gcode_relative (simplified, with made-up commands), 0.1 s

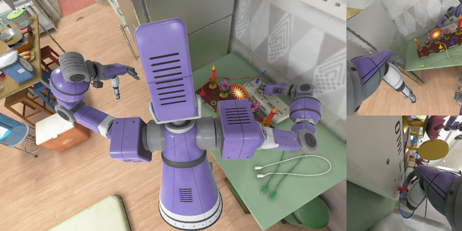R 486 -461 77, 87 13 -48, -14 99 2, 1, tips 18 35 105, 20 57 108, 7 45 63, -10 43 55. L 267 217 430, 0 0 -100, -82 57 0, 96, tips 15 12 123, 21 -106 124, 4 -106 125, -13 -107 122. Base. Camera -176 -69 924, 50 15 -85, 2 -99 -17

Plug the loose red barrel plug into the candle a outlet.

T1 G91 G1 X0.0 Y0.0 Z0.0 A0.0 B0.0 C0.0 S0.0
T1 M100 (thumb) -0.2 -3.6 1.5
T1 M100 (index) -0.1 3.6 1.7
